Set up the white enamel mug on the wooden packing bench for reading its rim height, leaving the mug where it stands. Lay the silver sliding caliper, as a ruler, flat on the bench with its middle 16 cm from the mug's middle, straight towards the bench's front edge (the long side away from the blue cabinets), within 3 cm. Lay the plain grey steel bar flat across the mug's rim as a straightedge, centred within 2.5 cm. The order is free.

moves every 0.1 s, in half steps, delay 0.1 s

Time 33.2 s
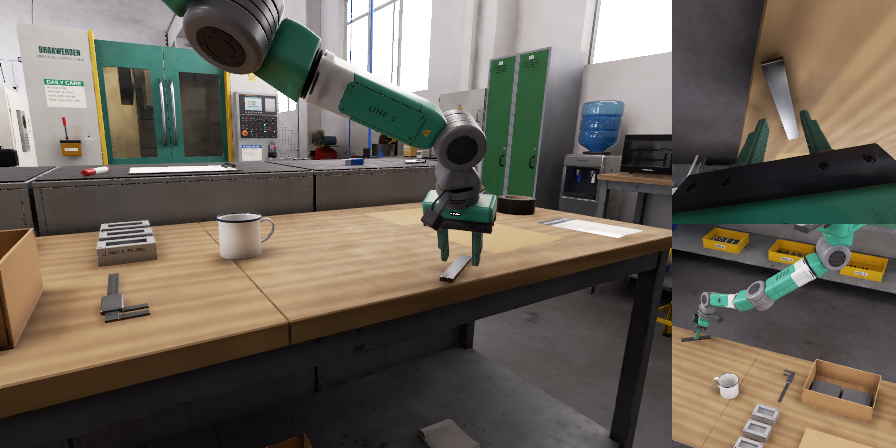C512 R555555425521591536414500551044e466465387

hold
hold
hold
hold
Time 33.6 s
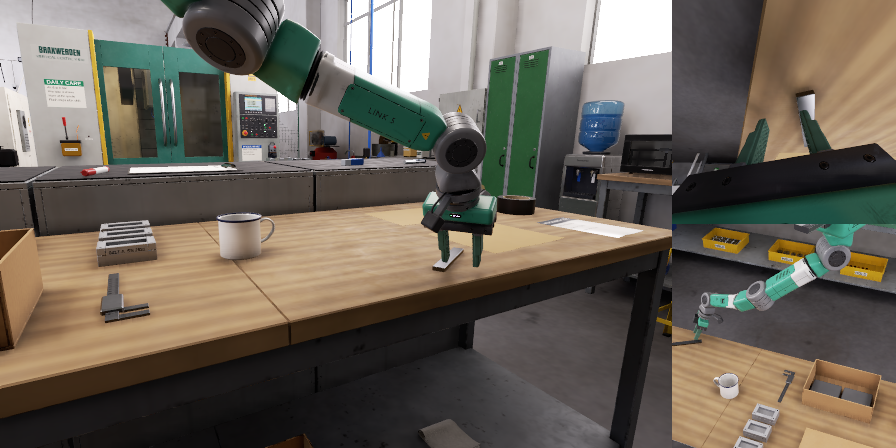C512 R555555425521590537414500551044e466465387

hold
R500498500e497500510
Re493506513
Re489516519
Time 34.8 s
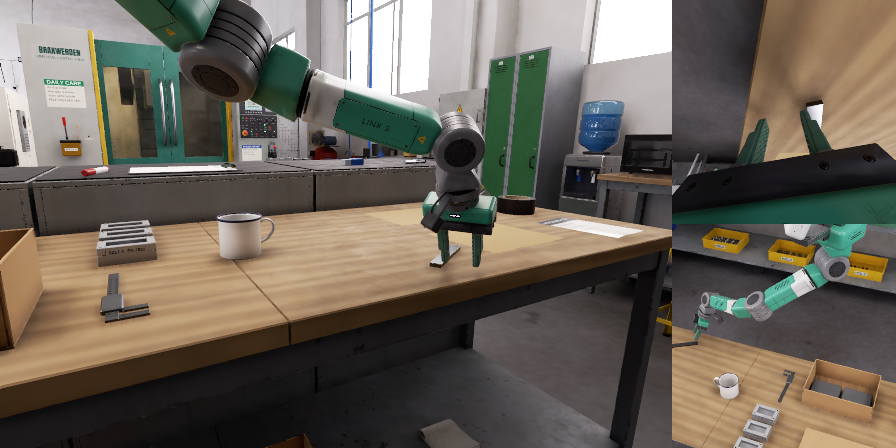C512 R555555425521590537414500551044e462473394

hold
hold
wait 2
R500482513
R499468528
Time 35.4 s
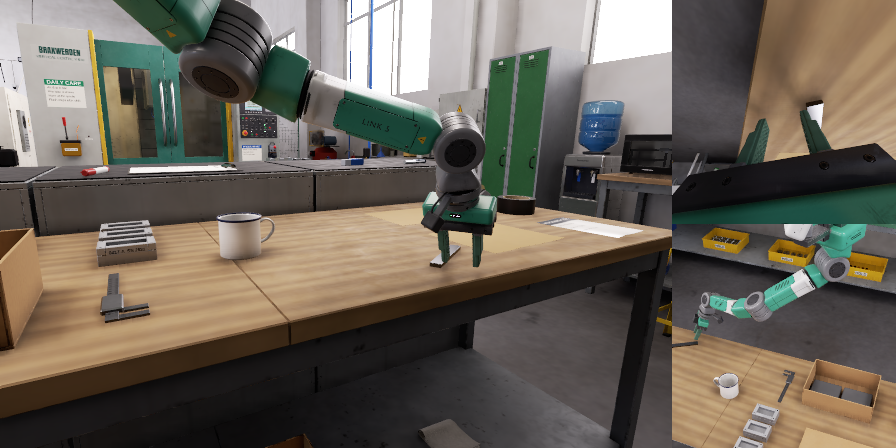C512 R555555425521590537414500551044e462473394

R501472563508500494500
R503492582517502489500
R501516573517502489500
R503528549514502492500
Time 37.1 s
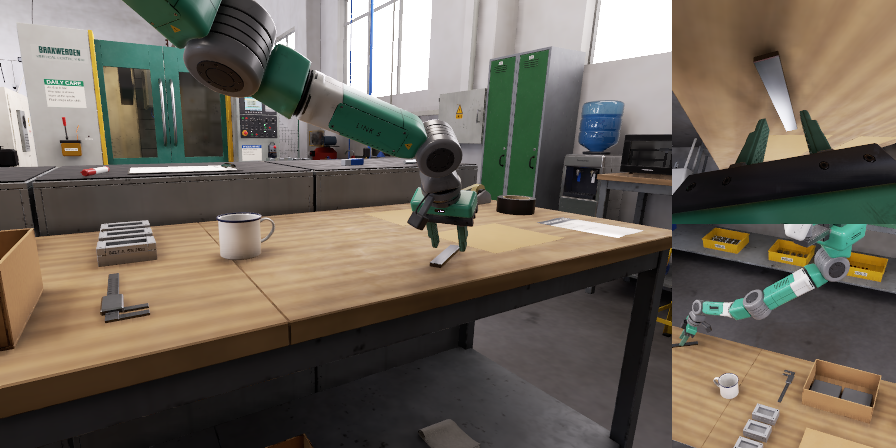C512 R556554446529584546415500552044e463471395

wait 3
R498504501
R498510501
R497514500501498502500
R499514498
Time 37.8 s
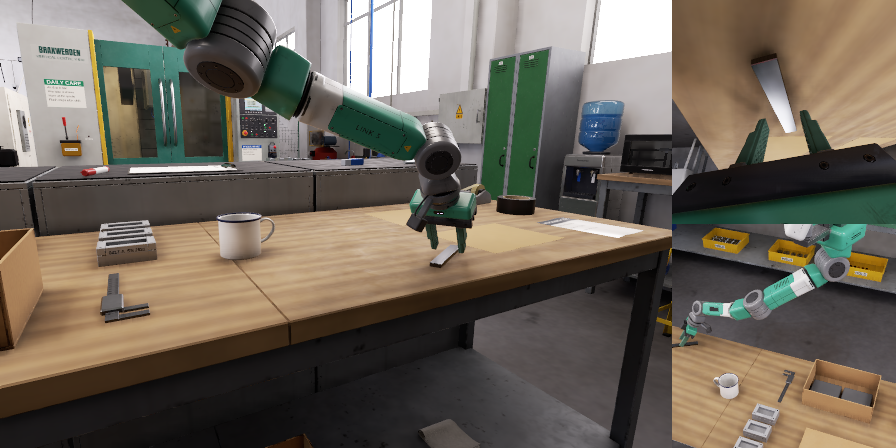C512 R556555446529584546415500552044e463472394

R497512500
R498512501
R500512500
R502512499
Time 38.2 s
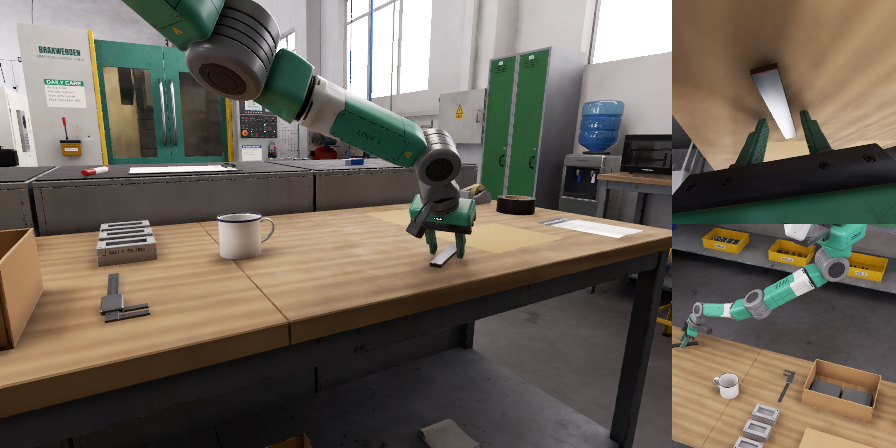C512 R555558446528584547414499552044e464473393

R500500500
hold
hold
hold
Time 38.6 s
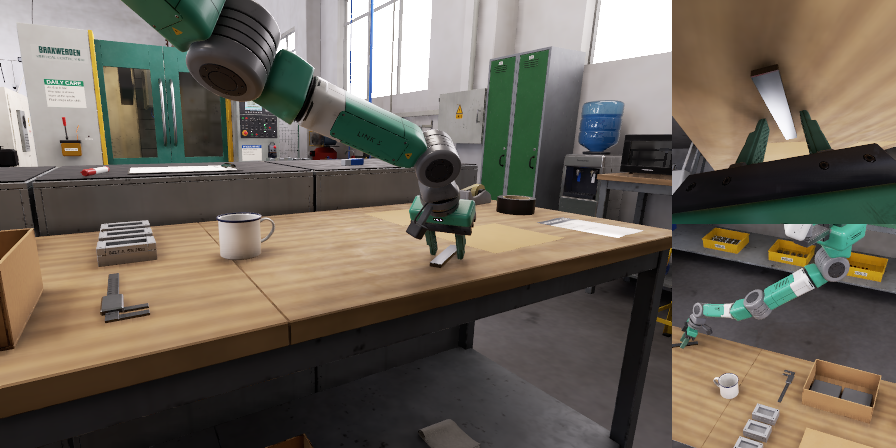C512 R555558446528584547414499552044e465473392

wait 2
R502500499500500500460
R502500499500500500460
R500500500500500500468
hold
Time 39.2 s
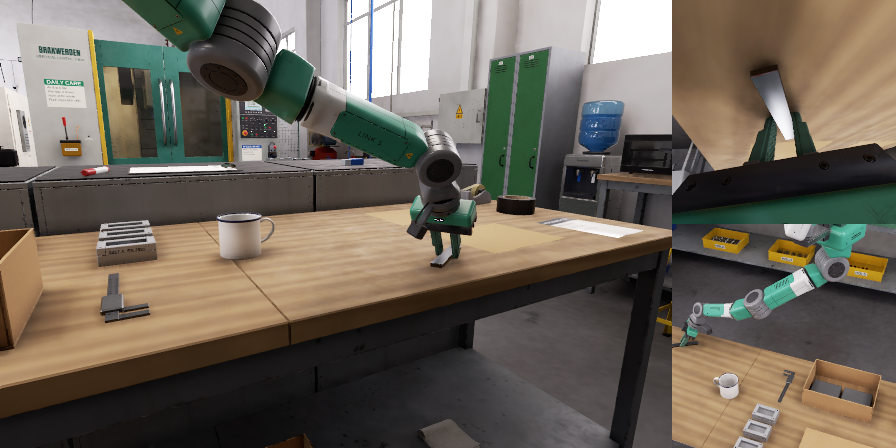C512 R555558446528584547414499552021e465473392

R500498500
R496482501
R490462500499500498500
R467440503
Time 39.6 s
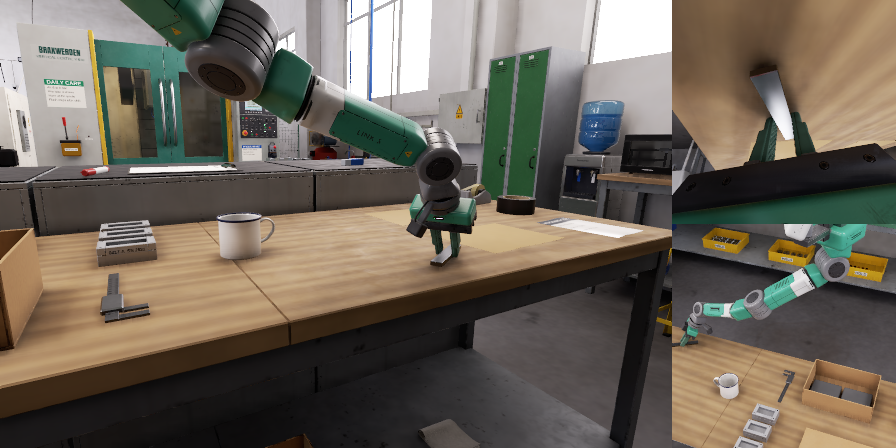C512 R555556446528584547414499552022e464473393

R442428505
R415432506e385492558
R401440507e378492548
R390454505e375496535
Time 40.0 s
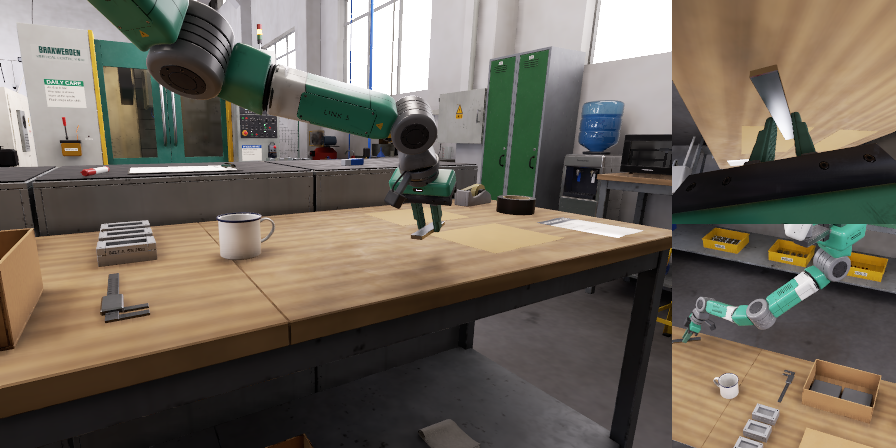C512 R540542446529584547414500552022e441471405

R387462505e378498523
R385470506e379498514
R384476508e381496504
R381480507e381494497
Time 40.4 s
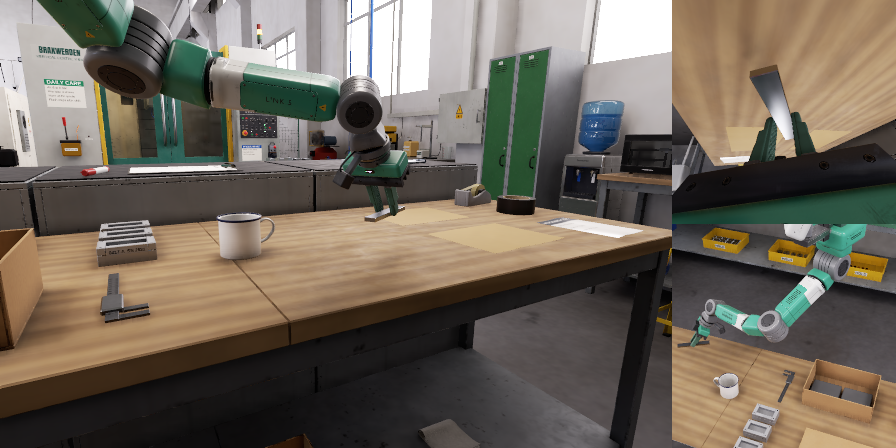C512 R521536447529584547414500552022e423471408

R380484506e383492490
R380488506e385490484
R383490506e389488475
R383492506e392484470
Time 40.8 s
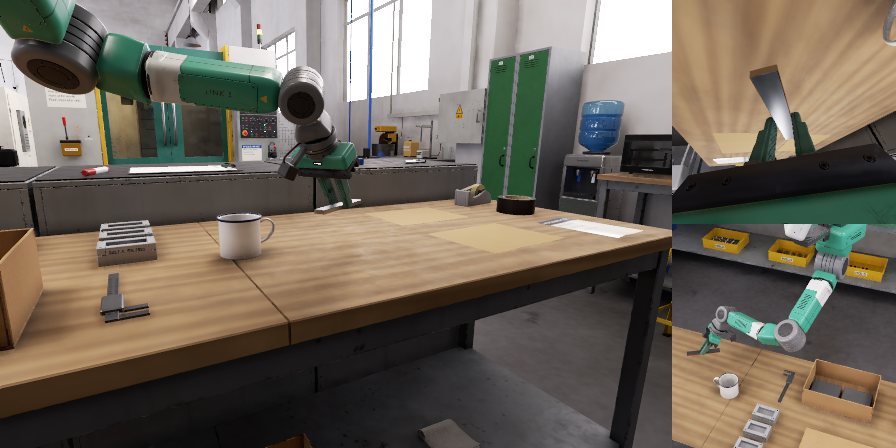C512 R498533448529584547414500552022e400470406

R380494506e393480465
R380498506e398478461
R383500506e401474456
R385504506e409474452
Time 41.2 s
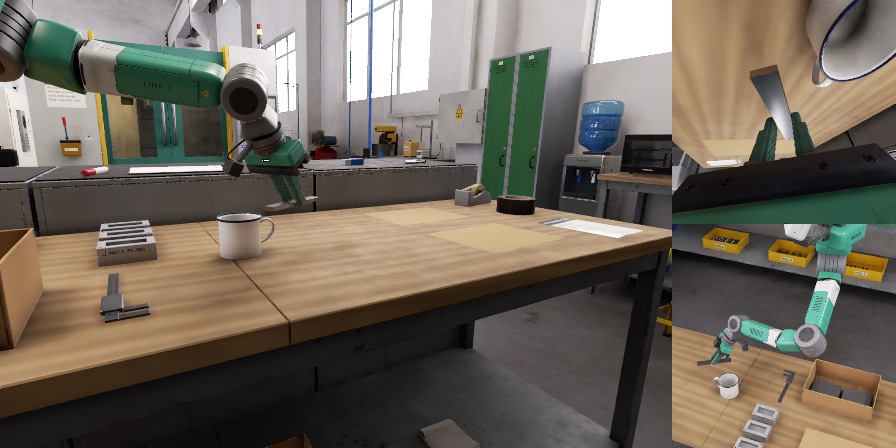C512 R472532449529584547414500552022e375465397

R390506505e418472450
R410514505
R434516504
R464518503
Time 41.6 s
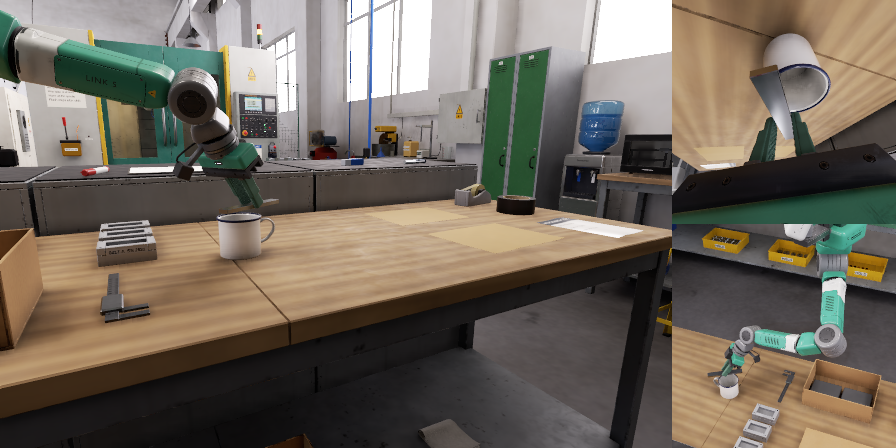C512 R454534450529584547414500552022e362461388

R486518501
R500518500
R503514500
hold
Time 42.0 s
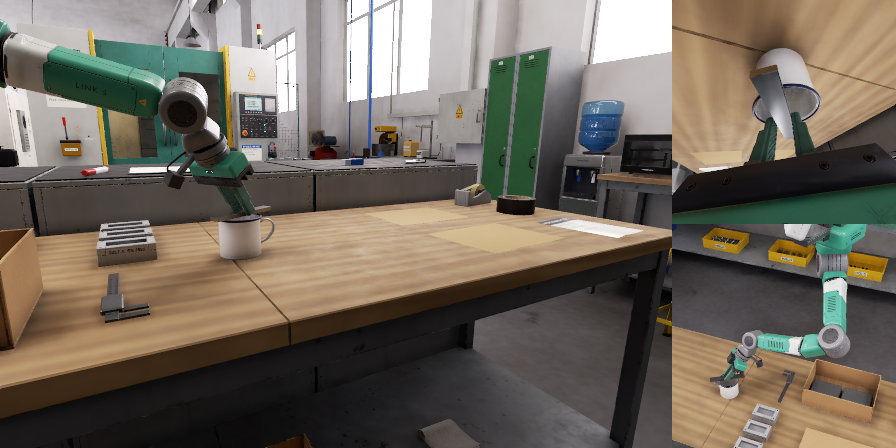C512 R453538450528584547414500552022e361463387

hold
R500502500500500500522
hold
R500502500
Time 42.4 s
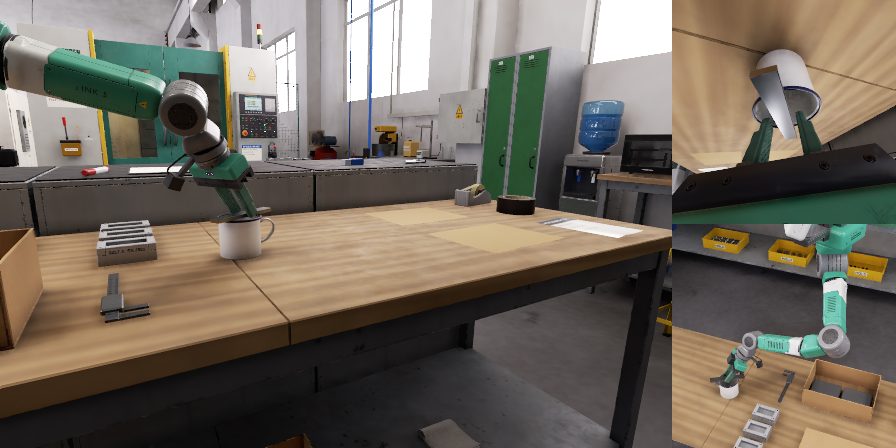C512 R453538450528584547414500552043e361463387

hold
hold
R495486494
R488470484498498501500
R469464461492486503500e473478485
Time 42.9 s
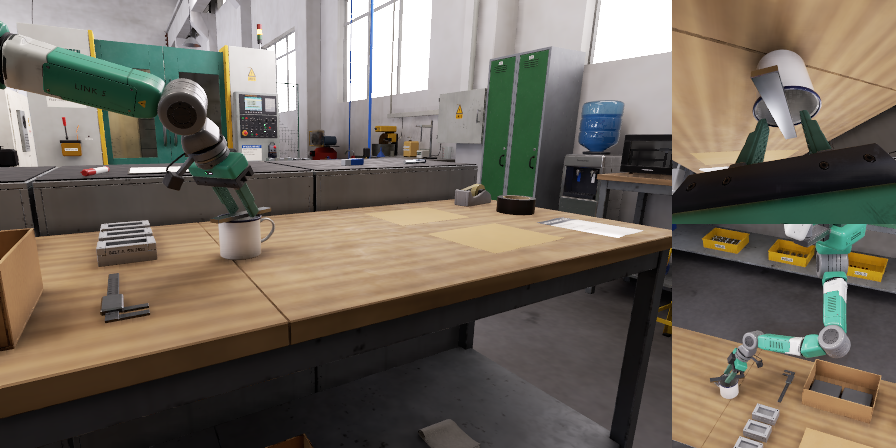C512 R452536449528584547414500551044e360462386

R452470436485472507500
R435486414477458510500
R430500405473450511500
R430512402472448509500e477516457
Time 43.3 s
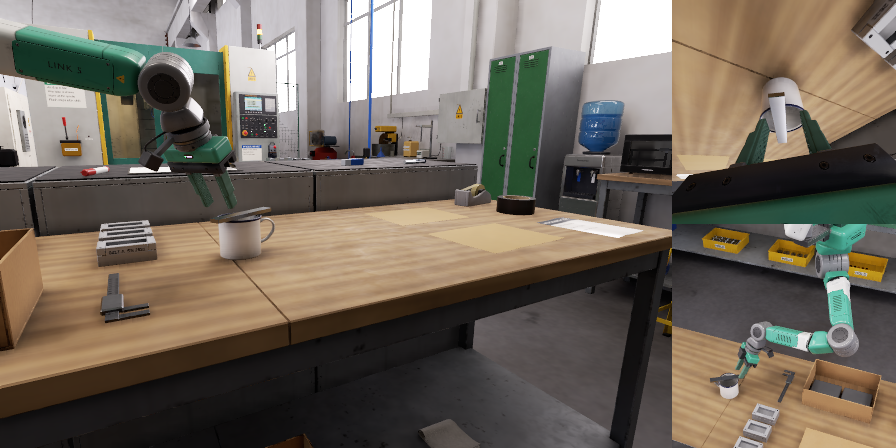C512 R442532436515589542406500534044e355460382

R429520400469446506500
R429528400470446504500
R433534402468448502500
R437542404469448499500
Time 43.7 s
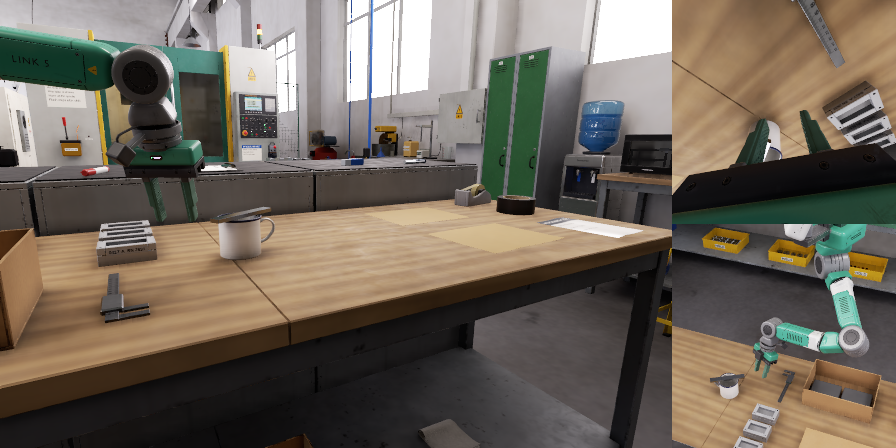C512 R429536417500596527400501499044e350464371

R440550407469448496500e476522422
R447560414471448495500e482522422
R456566428474452493500
R472562451482466494500
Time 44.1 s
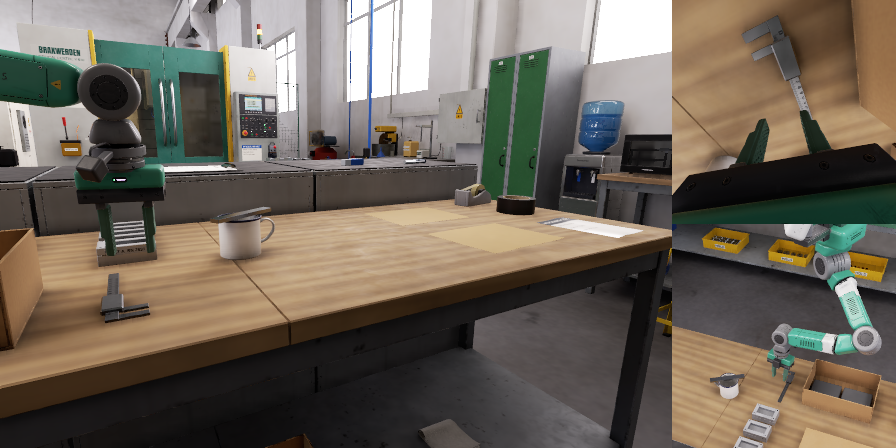C512 R418546400498600507406500465044e346469356

R483554472489482496500
R494532489
R499514498
R500502500
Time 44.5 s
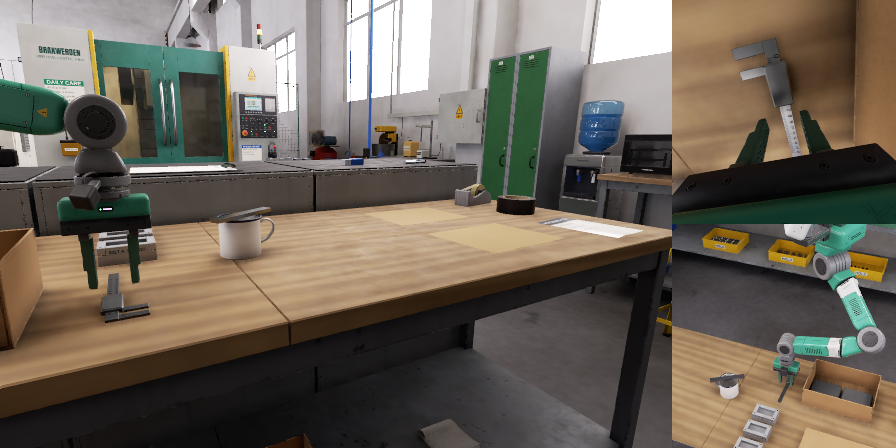C512 R415555395500600499411500454044e346473348

hold
hold
R497510502
R492518503
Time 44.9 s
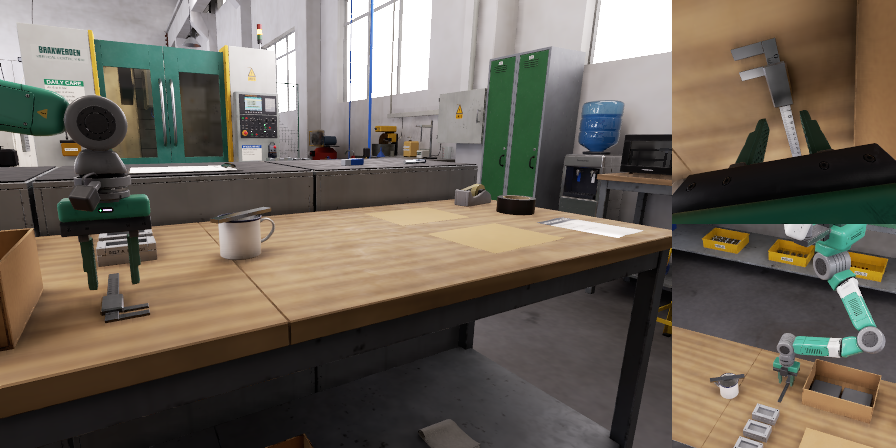C512 R415556395500600500411500454044e346473348

R494522502
R496518501
R500512500502500499500
R500504500
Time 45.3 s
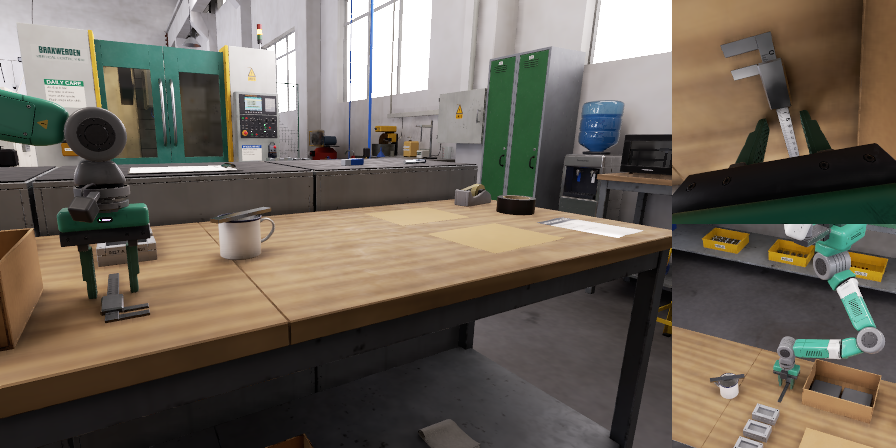C512 R414559395500600500411500454044e347474348

hold
hold
R500500500500500500460
R500500500500500500460
R500500500500500500460
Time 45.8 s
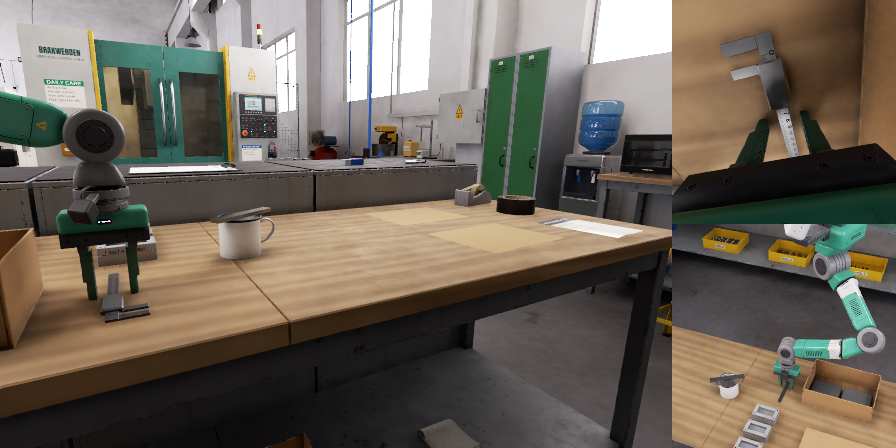C512 R414559395500600500411500454043e347474347

R500500500500500500479
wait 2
R500496500
R510480497
R525460493
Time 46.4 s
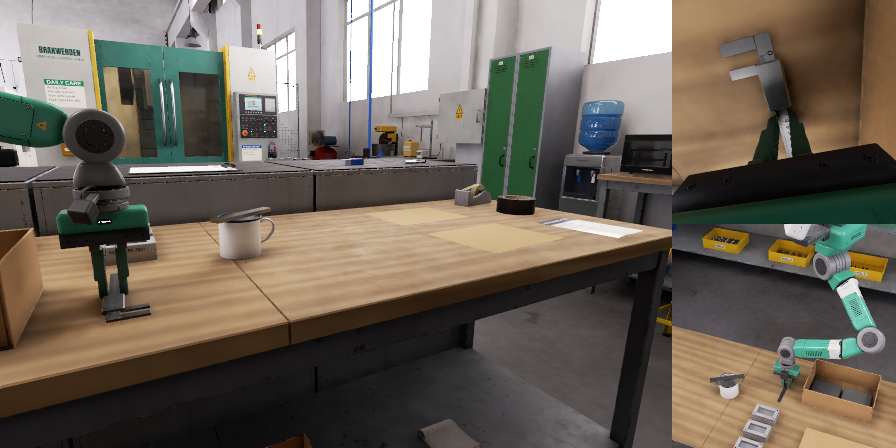C512 R414559395500600500411500454015e347474347

R557448488498500501500
R584448484
R609458493
R616472502e573556570
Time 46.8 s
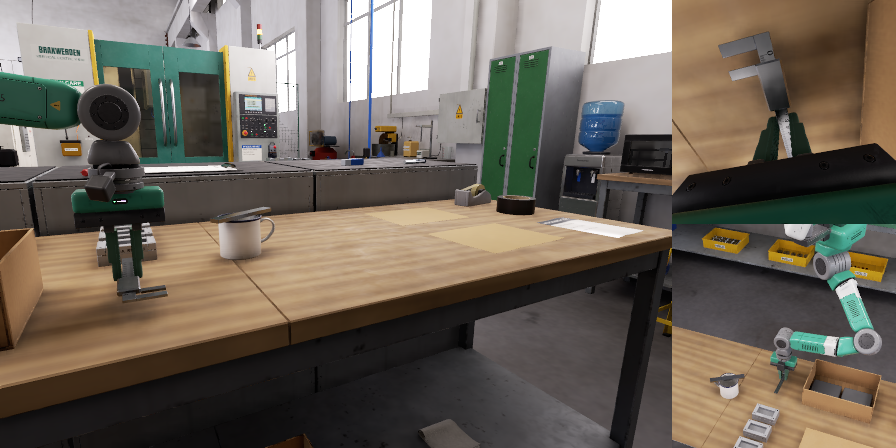C512 R426549393500600500411500454015e352479354

R619484518e587558574
R618494530
R613504546
R605512559
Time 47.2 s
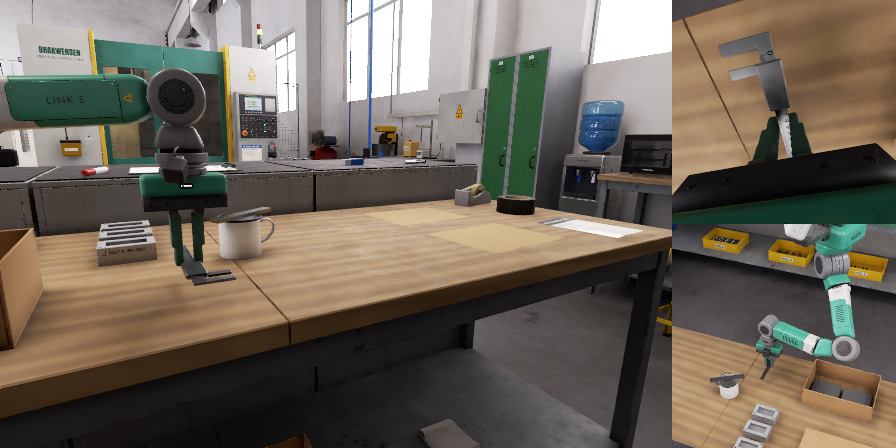C512 R446547396499600499411499454015e366488365

R590524569
R576534570e581516548
R553540558e557506537
R529540540
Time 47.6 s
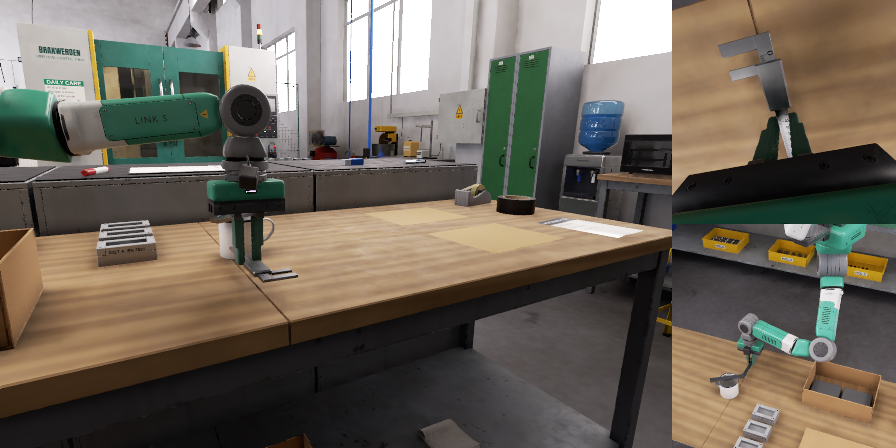C512 R466552410499600499411499454015e388495378

R510534520
R502526509
R498518504
R497514502
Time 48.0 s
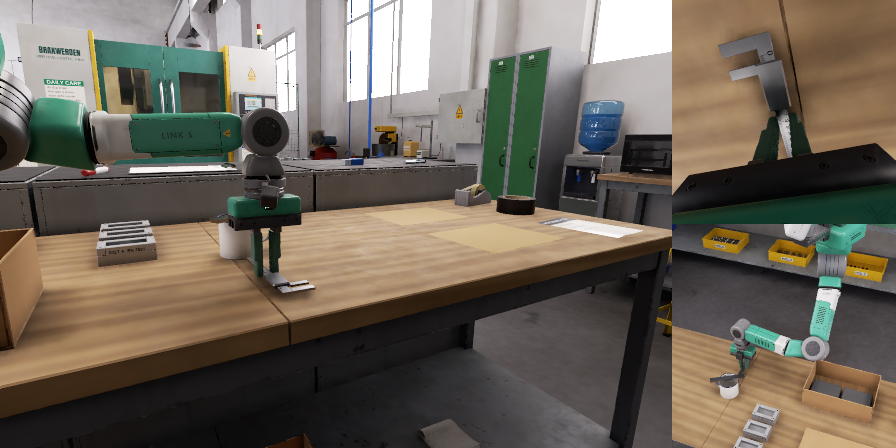C512 R469558413500600499411499454015e390495378

hold
R500502500
hold
hold
R500500500
hold
hold
hold
R500500500500500500528
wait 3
